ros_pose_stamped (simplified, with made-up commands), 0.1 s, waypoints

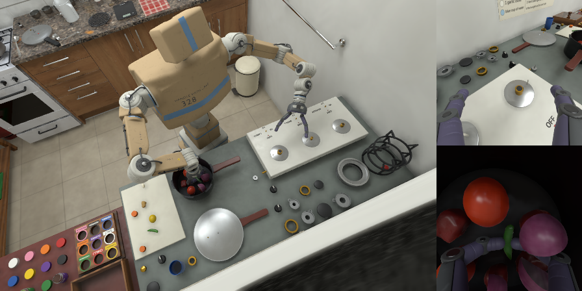R 304 -225 807, 0 0 -100, -7 100 0, 7, tips 0 -14 129, 0 10 130. L 473 272 985, 49 -69 -53, -82 -58 0, 126, tips 0 75 146, 0 -74 147. Base. Camera 757 -307 1970, -41 22 -88, 61 79 -8
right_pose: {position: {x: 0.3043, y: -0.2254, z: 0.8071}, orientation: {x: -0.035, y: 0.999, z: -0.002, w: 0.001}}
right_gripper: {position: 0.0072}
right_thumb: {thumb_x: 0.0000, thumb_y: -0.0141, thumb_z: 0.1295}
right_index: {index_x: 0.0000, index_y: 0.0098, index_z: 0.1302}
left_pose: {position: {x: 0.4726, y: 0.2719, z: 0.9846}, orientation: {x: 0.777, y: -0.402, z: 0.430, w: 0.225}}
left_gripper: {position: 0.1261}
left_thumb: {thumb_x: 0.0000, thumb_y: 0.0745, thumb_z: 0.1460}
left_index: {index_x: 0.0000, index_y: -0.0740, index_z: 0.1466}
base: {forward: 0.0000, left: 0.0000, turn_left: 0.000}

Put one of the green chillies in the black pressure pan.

right_pose: {position: {x: 0.3045, y: -0.2246, z: 0.8063}, orientation: {x: -0.034, y: 0.999, z: -0.002, w: -0.001}}
right_gripper: {position: 0.0000}
right_thumb: {thumb_x: 0.0000, thumb_y: -0.0105, thumb_z: 0.1271}
right_index: {index_x: 0.0000, index_y: 0.0043, index_z: 0.1274}
left_pose: {position: {x: 0.4728, y: 0.2714, z: 0.9847}, orientation: {x: 0.778, y: -0.400, z: 0.430, w: 0.224}}
left_index: {index_x: 0.0000, index_y: -0.0741, index_z: 0.1465}
